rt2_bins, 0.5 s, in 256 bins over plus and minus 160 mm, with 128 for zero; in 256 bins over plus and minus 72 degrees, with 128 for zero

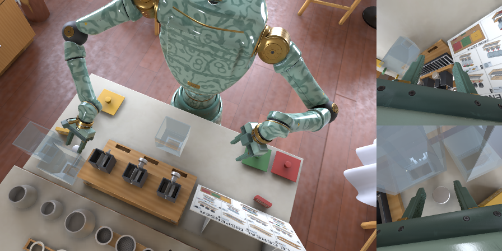R 584 -373 56, 68 -18 -71, -25 -97 1, 56. L 394 265 259, 23 -34 -91, 82 58 0, 56. Base. Camera 790 166 1153, -42 -10 -90, -38 92 7

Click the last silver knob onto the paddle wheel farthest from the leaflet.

0 129 128 102 128 127 127 126 128 128 128 128 128 128 125 128 128 128
